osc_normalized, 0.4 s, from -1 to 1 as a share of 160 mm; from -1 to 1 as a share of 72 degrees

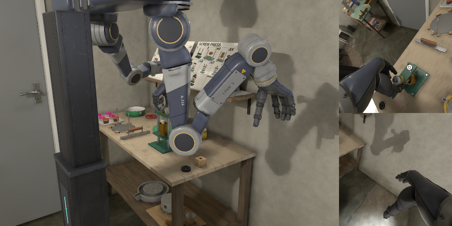R 342 -355 404, 0 0 -100, 100 0 0, 96, tips 15 -12 123, 21 106 124, 4 106 125, -13 107 122, -28 104 102. L 514 441 250, 21 -9 -97, 89 -39 23, 20, tips 15 -22 125, 16 -72 126, 6 -43 74, -10 -40 66, -21 -39 59. Base. Camera -364 -814 656, 57 77 -28, 80 -60 -1

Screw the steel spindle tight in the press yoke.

[0.000, 0.000, 0.000, 0.000, 0.000, 0.000, -1.00, 0.000, 0.000, 0.000, 0.000, 0.000, 0.000, 0.000, 0.000, 0.000, 0.000, 0.000, 0.000, 0.000, 0.000, 0.000, -0.001, -0.009, 0.000, 0.000, 0.002, 0.190, 0.59, 0.000, 0.000, 0.000, 0.000, 0.000, 0.000, 0.000, 0.000, 0.000, 0.000, 0.000, 0.000, 0.000, 0.000, 0.000, 0.000, 0.000, 0.000]
